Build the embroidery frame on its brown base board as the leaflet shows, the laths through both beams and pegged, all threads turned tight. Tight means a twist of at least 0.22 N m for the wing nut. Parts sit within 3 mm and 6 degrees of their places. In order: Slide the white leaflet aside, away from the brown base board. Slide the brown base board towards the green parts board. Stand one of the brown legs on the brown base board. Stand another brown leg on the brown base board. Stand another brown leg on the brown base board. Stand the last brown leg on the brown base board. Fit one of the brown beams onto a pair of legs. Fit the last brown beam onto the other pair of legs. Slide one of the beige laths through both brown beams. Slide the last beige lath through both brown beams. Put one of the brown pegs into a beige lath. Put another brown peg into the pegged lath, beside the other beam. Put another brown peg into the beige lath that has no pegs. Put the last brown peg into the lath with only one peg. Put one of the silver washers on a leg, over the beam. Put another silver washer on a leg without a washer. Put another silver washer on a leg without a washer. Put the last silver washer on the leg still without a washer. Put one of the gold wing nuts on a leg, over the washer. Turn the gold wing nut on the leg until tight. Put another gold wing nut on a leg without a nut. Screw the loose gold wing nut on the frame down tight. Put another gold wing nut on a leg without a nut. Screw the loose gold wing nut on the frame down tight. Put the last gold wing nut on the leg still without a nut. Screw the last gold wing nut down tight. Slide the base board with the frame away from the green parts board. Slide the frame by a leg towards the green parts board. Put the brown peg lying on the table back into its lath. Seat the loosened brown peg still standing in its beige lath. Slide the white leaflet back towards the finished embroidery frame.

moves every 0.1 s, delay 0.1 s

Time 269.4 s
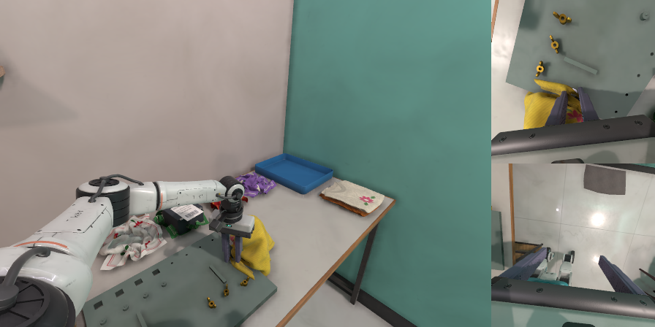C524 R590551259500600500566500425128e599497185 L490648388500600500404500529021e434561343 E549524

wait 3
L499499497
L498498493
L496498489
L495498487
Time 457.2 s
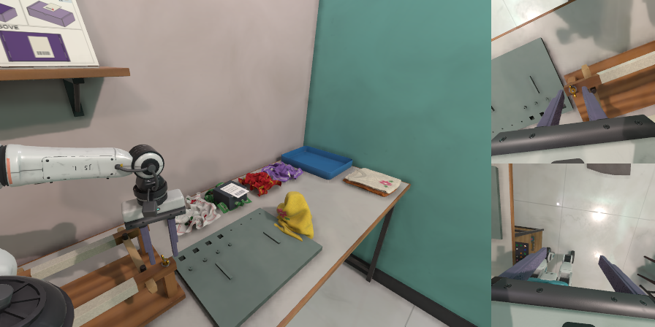C524 R590552259500600500566500425128e599497185 L448614360500600500412500453044e393531312 E549524

L481459496e490496481
L478456495
L477457496
L480463497
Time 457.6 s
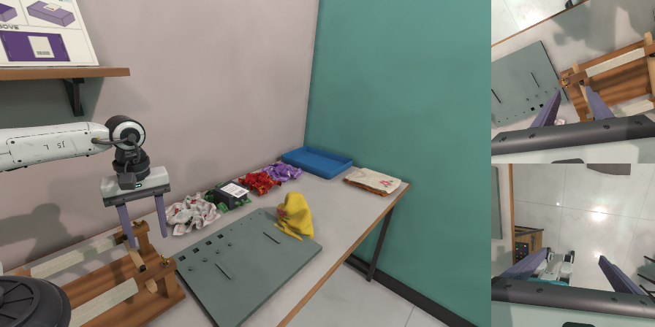C524 R590552259500600500566500425128e599497185 L440594359500600500412500452060e389528302 E549524

L485472497
L491485498
hold
hold
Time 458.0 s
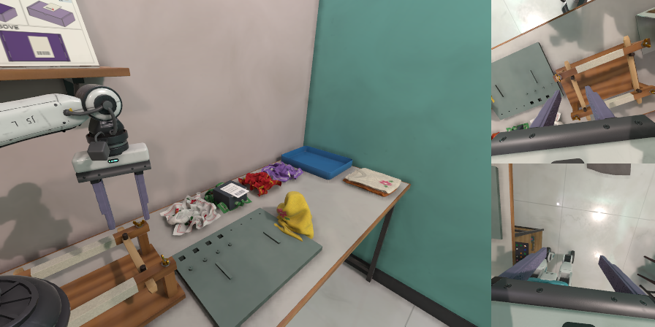C524 R590552259500600500566500425128e599497185 L434584358500600500412500453060e388526299 E549524

hold
hold
L500495500500500500510
L500491500
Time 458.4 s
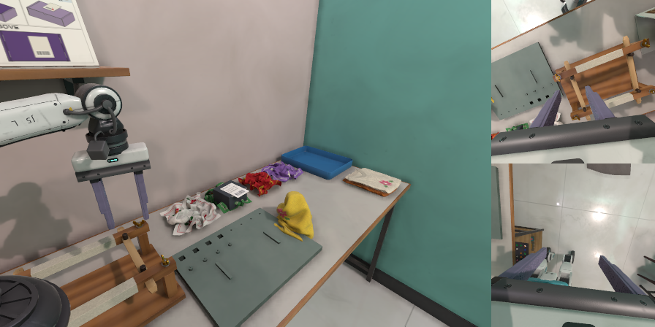C524 R590552259500600500566500425128e599497185 L434584358500600500412500453060e388526299 E549524

L500494500
hold
L500500500
hold
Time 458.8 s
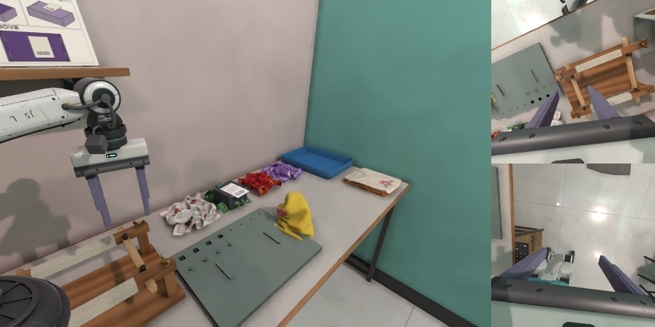C524 R590552259500600500566500425128e599497185 L434581358500600500412500453070e388526300 E549524

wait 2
B496500500
B485500501
B470500503
B456500504
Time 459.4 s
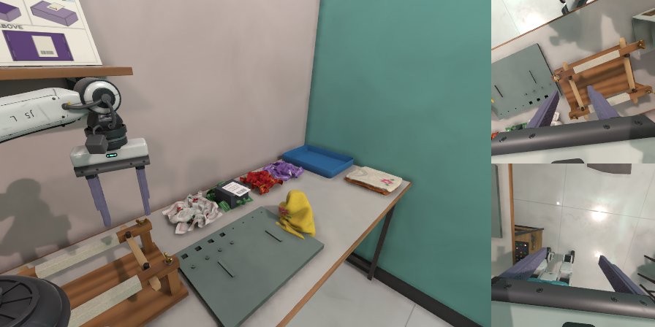C524 R590552259500600500566500425128e598497185 L434581358499600500412499453070e387526299 E549524

B447500504
B445500504
B449500504
B458500504
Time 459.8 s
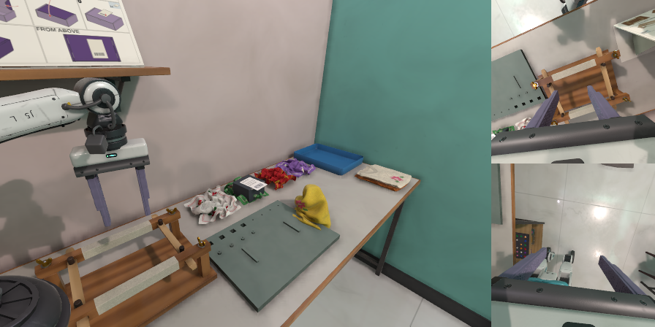C524 R590552259500600500566500425128e601497187 L434581358500600500412500453070e391526302 E549524

B472500502
B488500501
hold
hold
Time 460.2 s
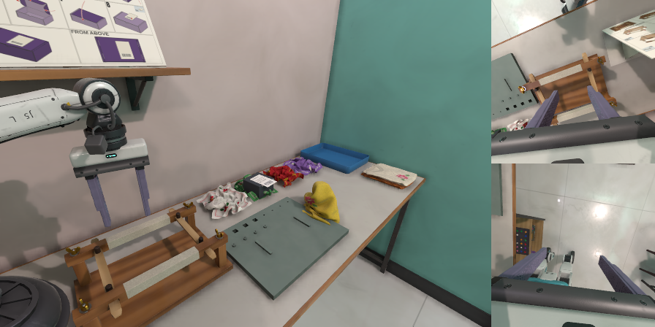C524 R590552259500600500566500425128e599497185 L434581358500600500412500453070e388526300 E549524

hold
hold
hold
hold
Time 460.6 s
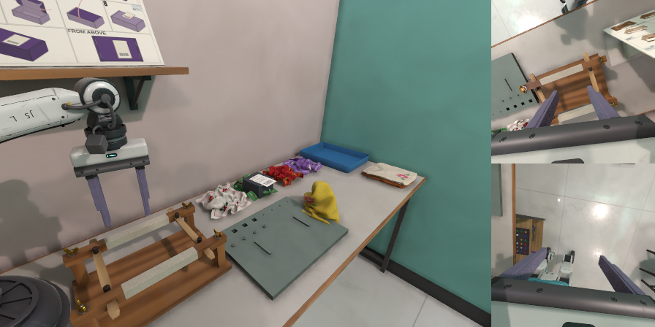C524 R590552259500600500566500425128e599497185 L434581358500600500412500453070e388526300 E549524

L505509499501499501500
L511519498502498502500
L517531497504497503500
L522540496505496503500
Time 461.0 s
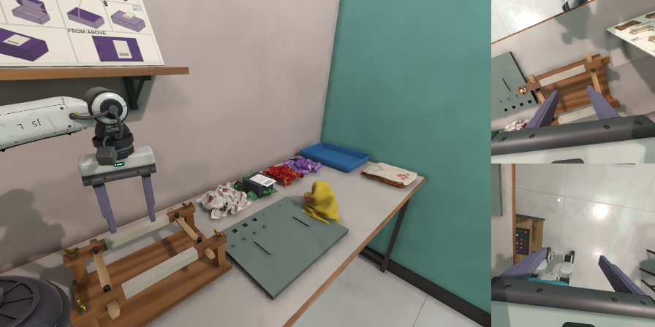C524 R590552259500600500566500425128e599497185 L437587357498600502413499451070e388526300 E549524

L525544495505496503500
L525545495505496504500
L525545495506495504500
L525544495506495503500
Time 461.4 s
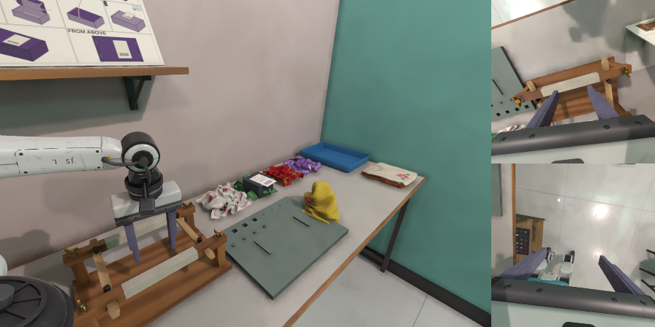C524 R590552259500600500566500425128e599497185 L450610355490599511417498444070e393528310 E549524

L525544494506496503500
L525544495506496503500
L525543496506496503500
L523541495506496503500
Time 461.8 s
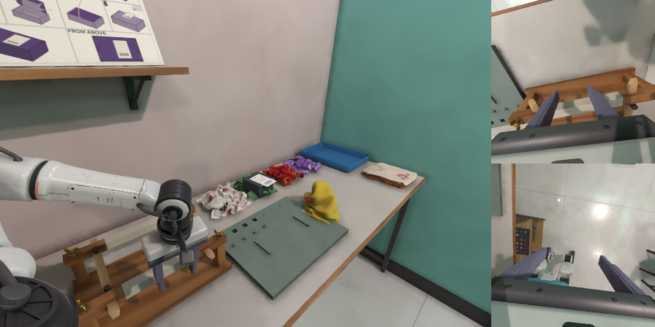C524 R590552259500600500566500425128e599497185 L459627353485597518421498439070e400534321 E549524

L517531496505497502500
L511519498503498501500
L505509499
hold
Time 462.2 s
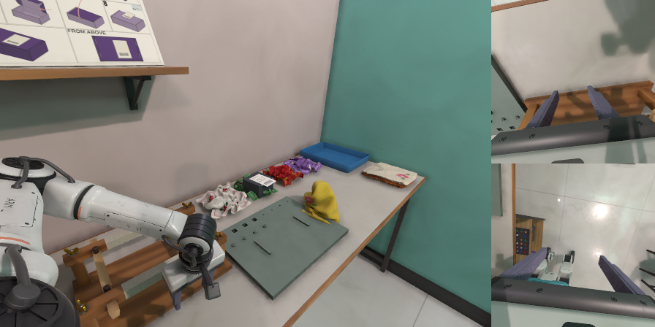C524 R590552259500600500566500425128e599497185 L466639351481595523423500436070e410547332 E549524

hold
hold
L499508502
L497517504
L495523506
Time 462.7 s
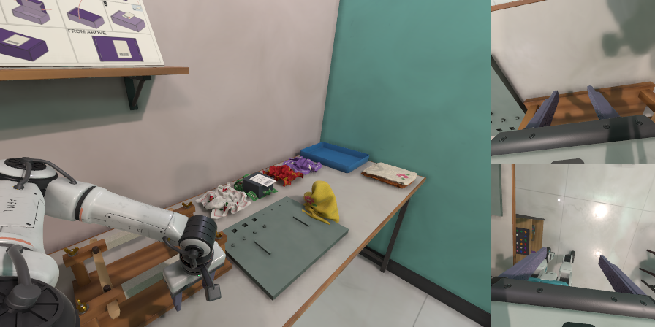C524 R590552259500600500566500425128e599497185 L466642352481596522423500436070e410548332 E549524

L494523507
L493517507
L494511507
L494505507
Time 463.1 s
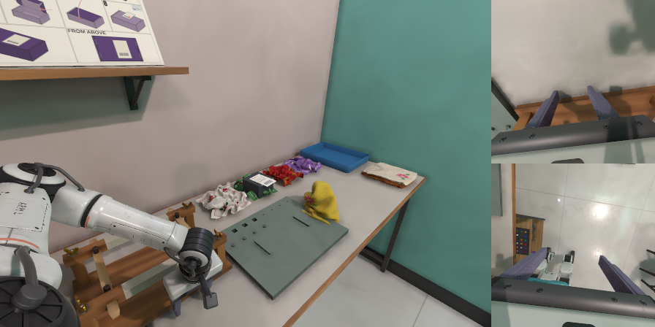C524 R590552259500600500566500425128e599497185 L463650355481596522423500436070e411549332 E549524

L494501507
L493500507
L491500508
L487499512
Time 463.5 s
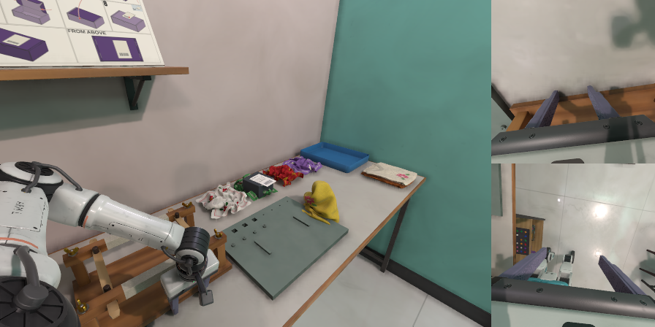C524 R590552259500600500566500425128e599497185 L461651357482596522423500436070e410548332 E549524

L483499516502500501500
L481499517
L479499518
L479499518
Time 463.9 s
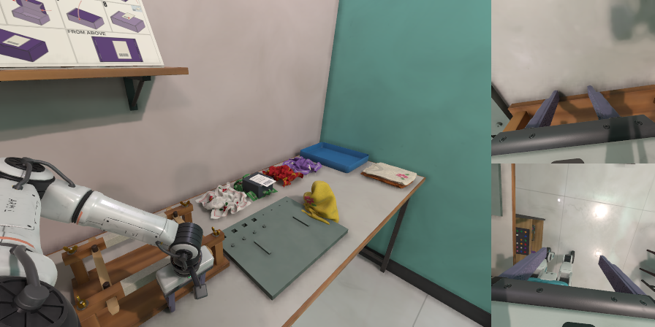C524 R590552259500600500566500425128e599497186 L458651359483597520424501435070e408546331 E549524

L478500517
L476500518
L476500517
L476499516
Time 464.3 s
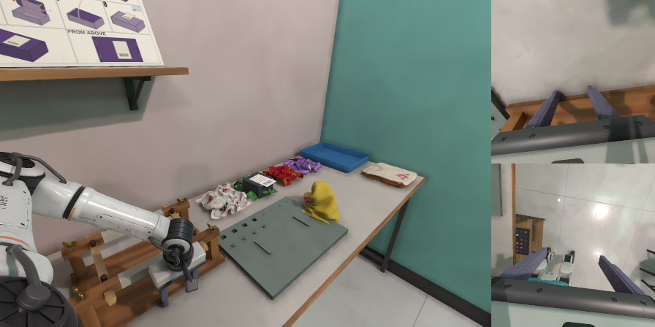C524 R590552259500600500566500425128e599497186 L453652363484597520424501435070e406543329 E549524

L475498517
L477499515
L476499516e495496495
L476499516e494497494
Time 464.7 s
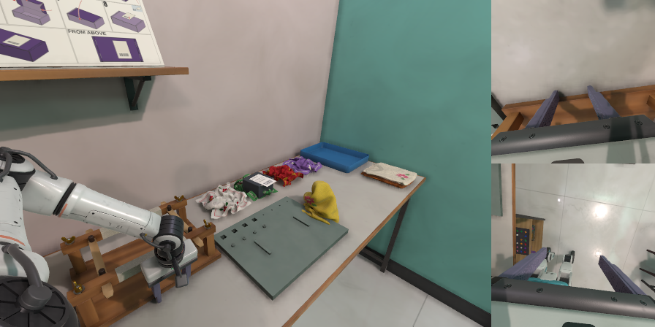C524 R590552259500600500566500425128e599497186 L446652366484597520424501435070e404539327 E549524

L475499517
L475499517
L475499516
L475499517
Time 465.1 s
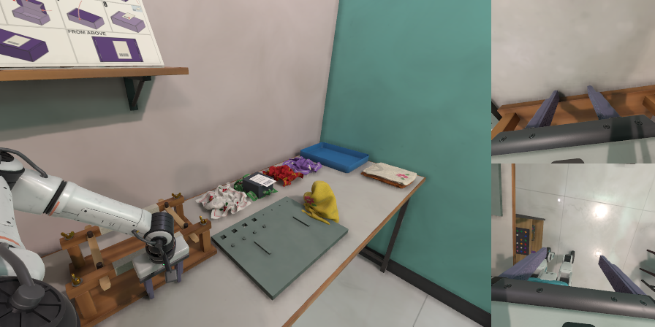C524 R590552259500600500566500425128e599497186 L441652368484597520423501436070e402538325 E549524

L474498517
L474498517
L475498516
L474499517
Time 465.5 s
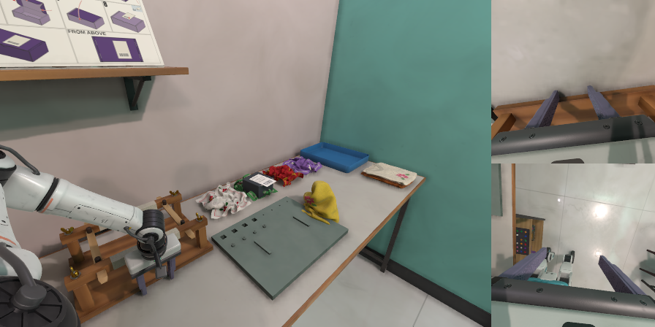C524 R590552259500600500566500425128e599497186 L434652371484597520423501436070e401536324 E549524

L474499516
L475498516
L478498515
L483498512
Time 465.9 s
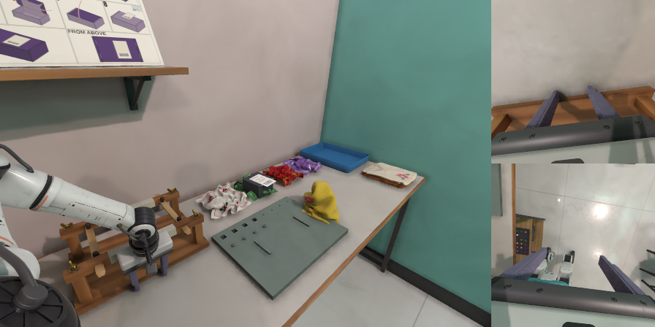C524 R590552259500600500566500425128e599497186 L428652374484596521423501437070e400534323 E549524

hold
hold
hold
hold
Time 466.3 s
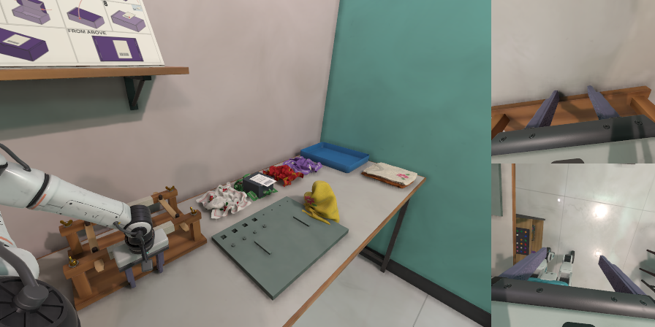C524 R590552259500600500566500425128e599497185 L425651376483596522423500436070e400534322 E549524

L500498499
L504496494
L509491490
L511486488
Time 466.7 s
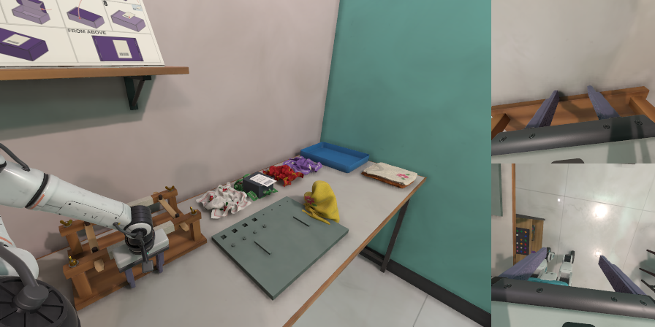C524 R590552259500600500566500425128e599497185 L426650374481596523423500436070e400532321 E549524

L512480486
L512477486
L509481489
L506487493
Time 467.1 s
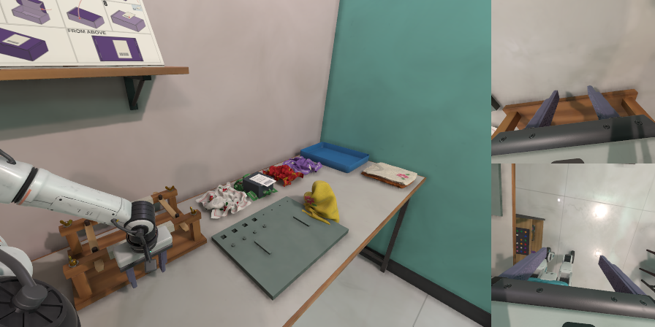C524 R590552259500600500566500425128e599497185 L430642369481595523423500436070e398529318 E549524

hold
hold
L500500500
hold
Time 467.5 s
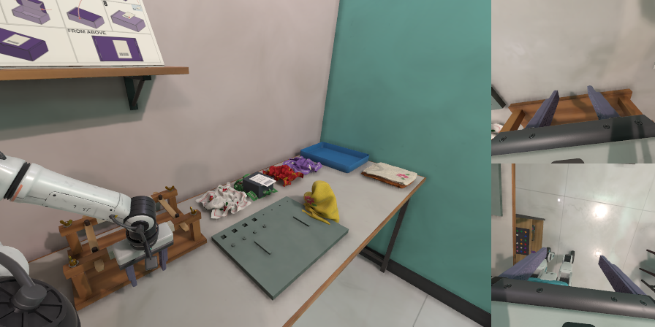C524 R590552259500600500566500425128e599497185 L432639368481596523423500436070e398527317 E549524

hold
hold
L500493501500500500460
L499485503500500500460
L495475511499500501460
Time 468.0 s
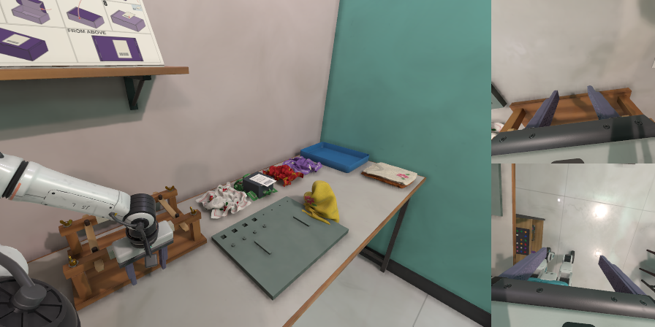C524 R590552259500600500566500425128e599497185 L432637368481596523423500436070e397527316 E549524

L492469521498500501500e496499494
L488470530497499501460
L486474537497499502470
L485479540497499503500
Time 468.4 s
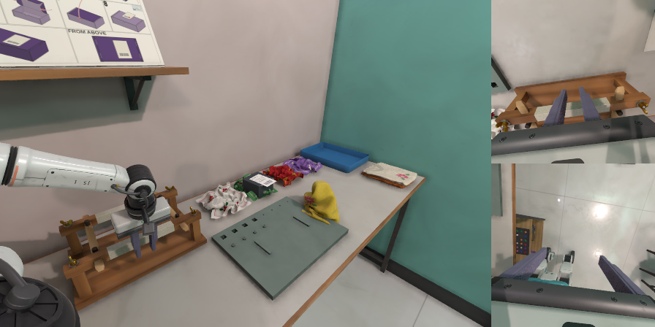C524 R590552259500600500566500425128e599497185 L427623381479596519424496435025e397527316 E549524

L484483542497499503500
L480484546498499503500
L482488545498500503500
L483488544498500503500
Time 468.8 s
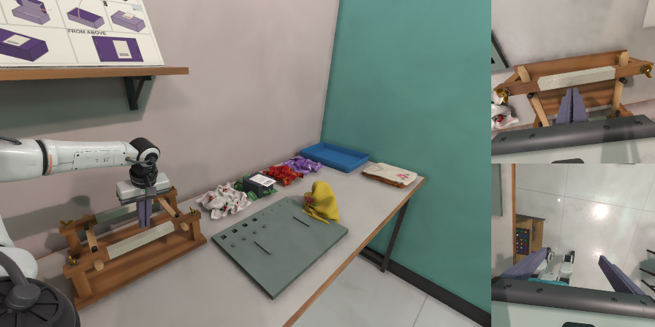C524 R590552259500600500566500425128e599497185 L420616397477596514425491435003e401533322 E549524

L485488540498499503500
L488491530499499503500
L492495519500500502500
L496497510500500502500
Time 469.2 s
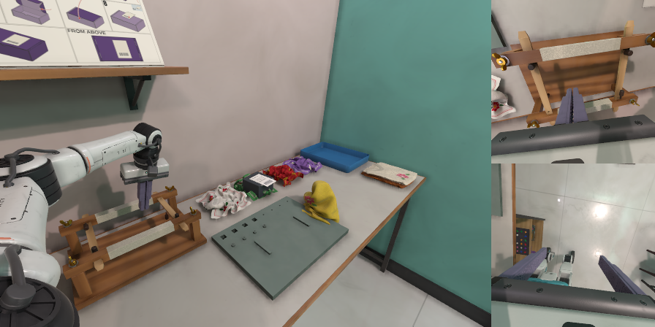C524 R590552259500600500566500425128e599497185 L415612412474596509426486435003e411545332 E549524

hold
L500500501501500501500
hold
hold
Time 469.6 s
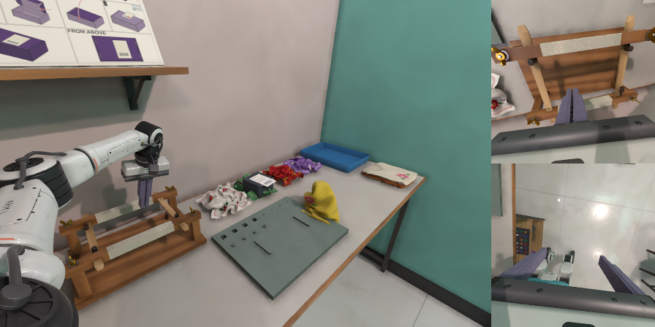C524 R590552259500600500566500425128e599497185 L414611413473596510426486435003e413547334 E549524

B501500500
B509500499
B522500498
B536500498
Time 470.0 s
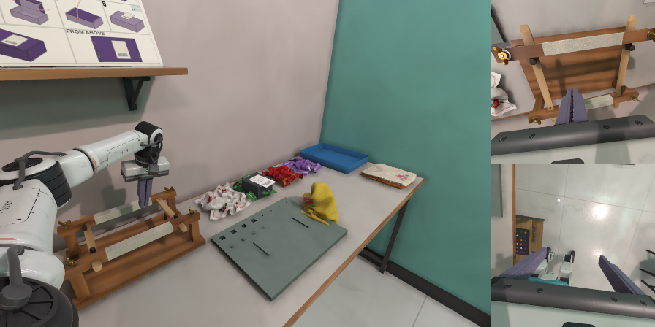C523 R590552259501600500566500425128e599497185 L414611414473596510426486435003e413548334 E549524

B547500497
L501501501 B554500496
B556500496
B554500496
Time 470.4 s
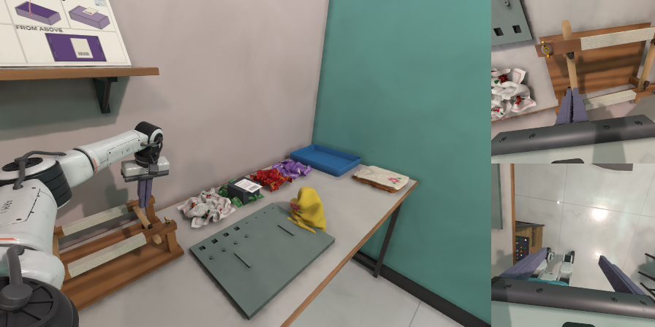C524 R590552259500600500566500425128e597497183 L414611413473596510426486435003e411547332 E549524

B548500497
B538500498
B524500498
hold
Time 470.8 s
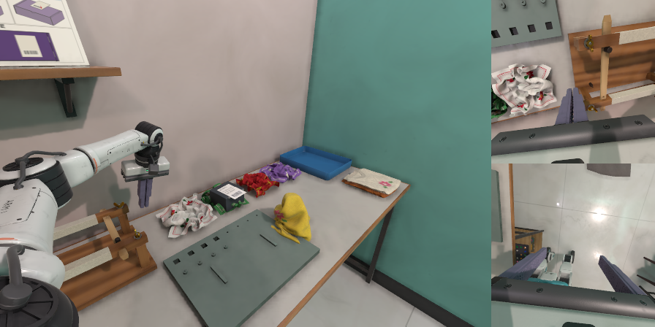C524 R590552259500600500566500425128e598497185 L414612413473596509426485435003e413547334 E549524

hold
hold
hold
hold
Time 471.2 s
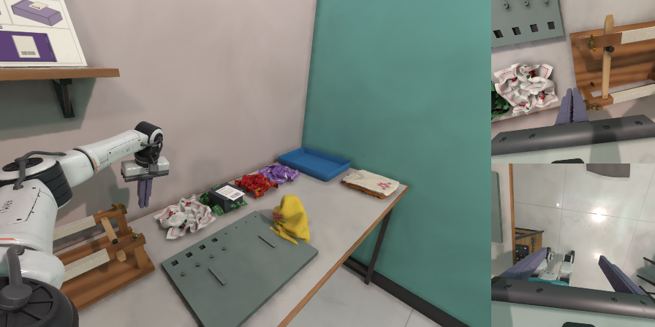C524 R590552259500600500566500425128e599497185 L414611414473596510426486435003e413547334 E549524

hold
hold
L499505500
L499512500
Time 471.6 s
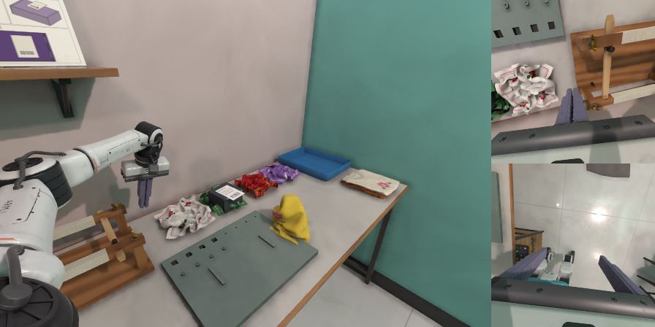C524 R590552259500600500566500425128e599497185 L414612414473596510426486435003e413547334 E549524

L498524498
L497536498500499500500
L496544498
L497545498
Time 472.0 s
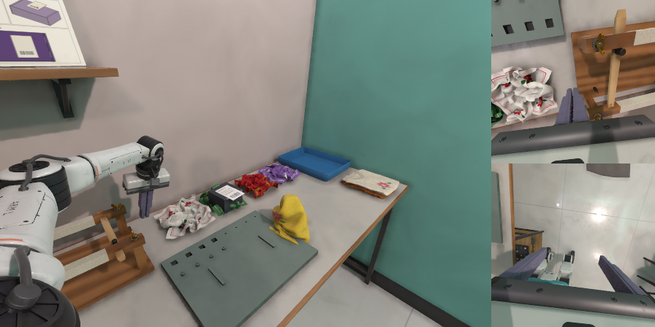C524 R590552259500600500566500425128e599497185 L413627413473596509426485434003e414550334 E549524

L497536499
L499524499
L499512499
hold
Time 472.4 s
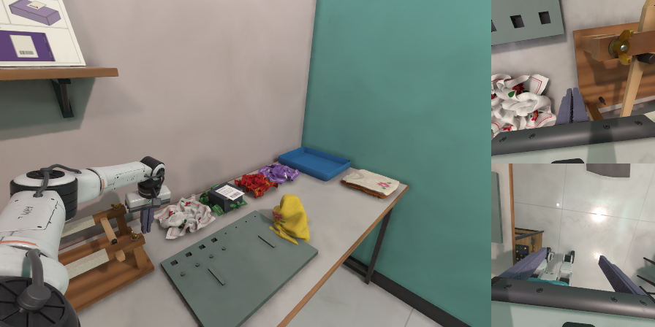C524 R590552259500600500566500425128e599497185 L412639412473596509426485434003e415554335 E549524

hold
hold
L500508500
L500518500
L500524500
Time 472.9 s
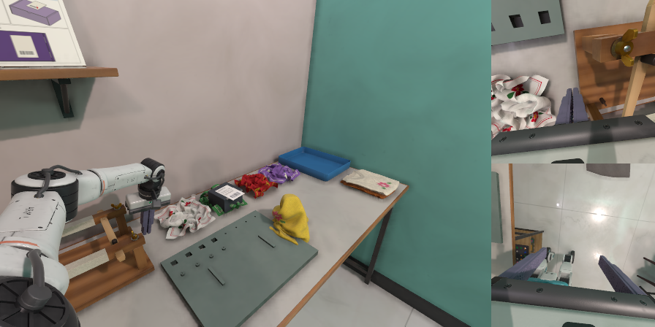C524 R590552259500600500566500425128e599497185 L412640412473596509426486434003e416554335 E549524

L499524499
L497518498
L495511496
L494505495
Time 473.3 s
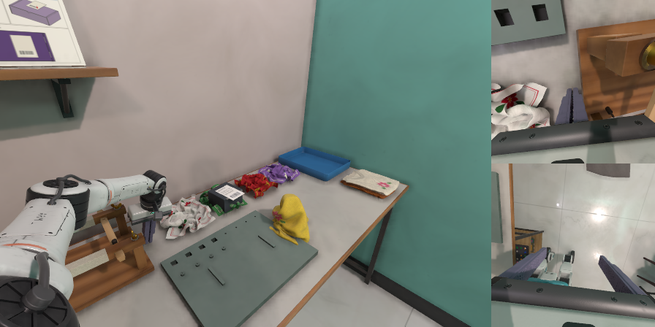C524 R590552259500600500566500425128e599497185 L411650412473596509426486434003e418559336 E549524

L493501494
L492500494
L491500492
L488500489499499501500
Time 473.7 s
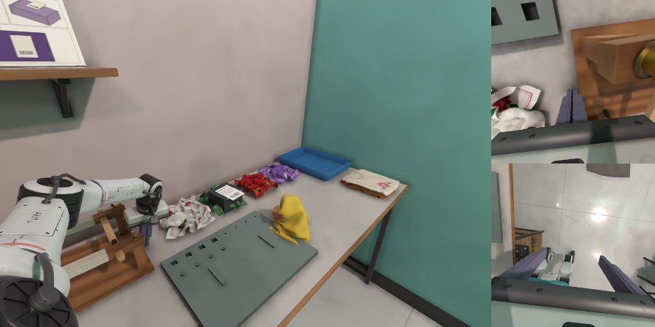C524 R590552259500600500566500425128e599497185 L409651410474596511426487434001e414556334 E549524

L484500487
L482500485
L478501483
L477501483
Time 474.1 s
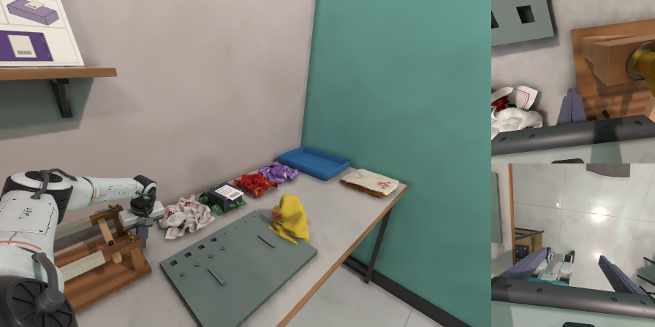C524 R590552259500600500566500425128e599497185 L406651407476596512426489434000e411551332 E549524

L482500487
L486500489
L485500488
L484500488
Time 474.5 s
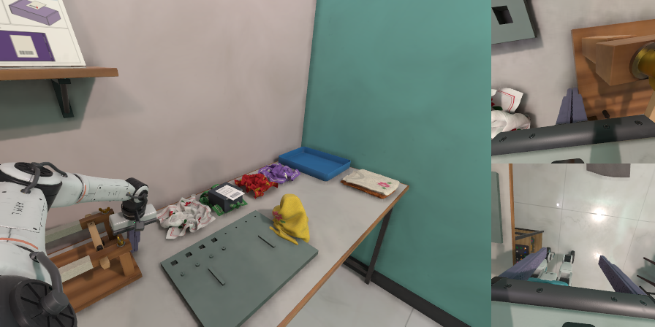C524 R590552259500600500566500425128e599497185 L401651403475596511426488433001e409547331 E549524

L484500488
L485500488
L486500489
L489500491
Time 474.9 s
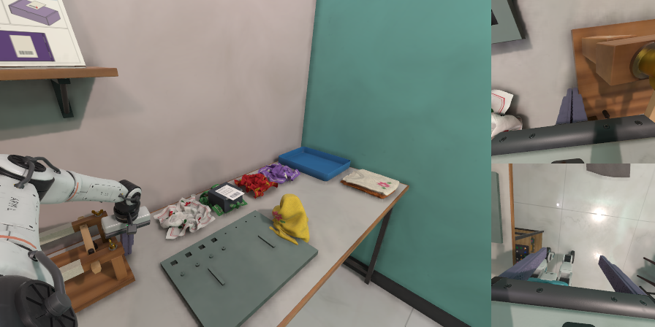C524 R590552259500600500566500425128e599497185 L397651400475596511426488433001e408544330 E549524

hold
L494500496
hold
hold
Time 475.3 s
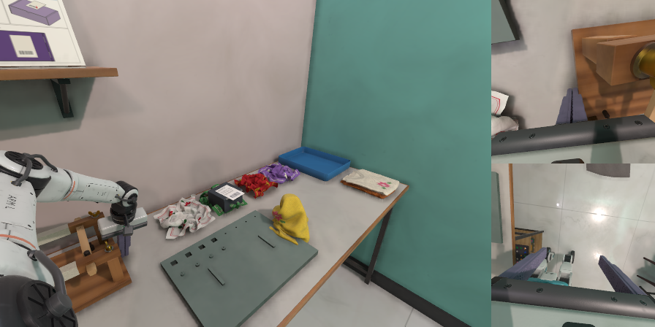C524 R590552259500600500566500425128e599497185 L396651398474596511426488433001e407543330 E549524

hold
L500498501
L505494505
L509483507
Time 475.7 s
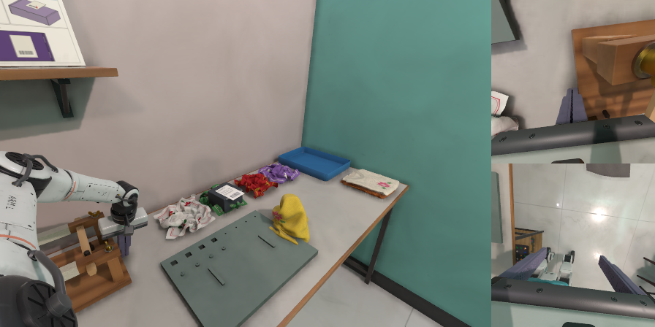C524 R590552259500600500566500425128e599497185 L397651399473596509427486433003e408544330 E549524

L512474504
L511462500
L510453497
L510448495
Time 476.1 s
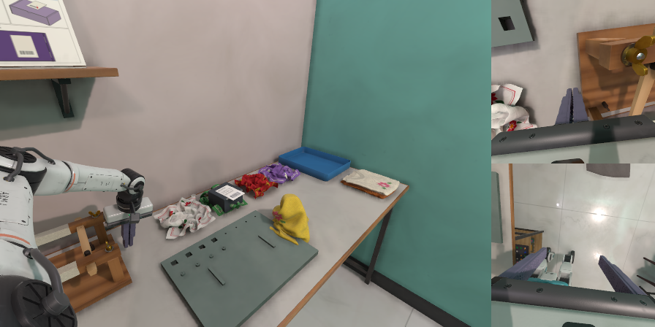C524 R590552259500600500566500425128e599497185 L401637400473596509427486433003e406536328 E549524

L509449493500499500540
L504452488500495500540e492475485
L498457481501489501540
L492468476502486501540
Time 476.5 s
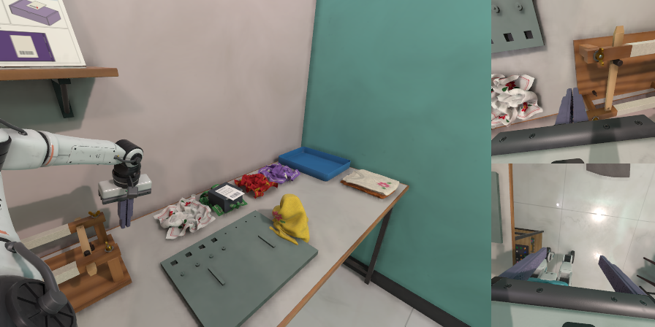C524 R590552259500600500566500425128e599497185 L404614396472595509431486429005e402523321 E549524

L488478474502484501535
L486485473502483502500
L486488474503483502500
L486489474503483502500
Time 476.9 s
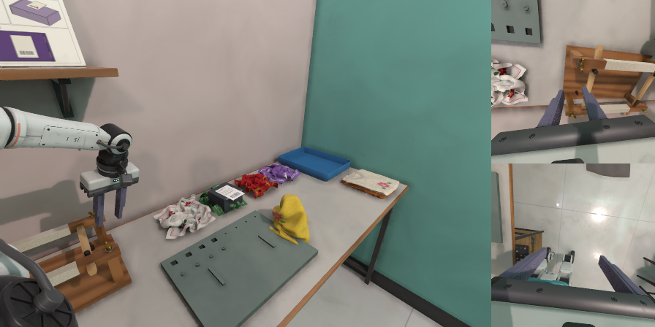C524 R590552259500600500566500425128e599497185 L399605384467594506450488414043e401513312 E549524

L485489474503483503500
L485489474503484503500
L485489474503484502500
L485488474504483503500
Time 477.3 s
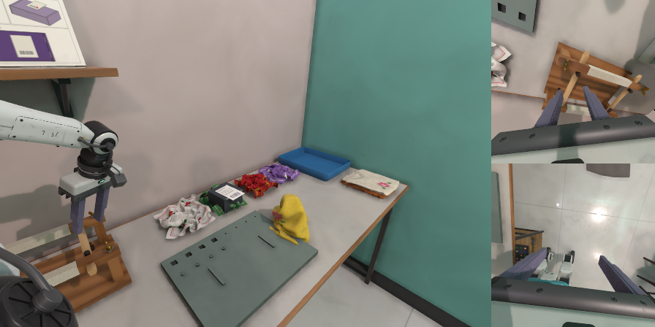C524 R590552259500600500566500425128e599497185 L393601374463593503471491405050e400507306 E549524

L485488474504484503500
L486489475504485503500
L488490478504486503500e500490484
L491493484502490502500
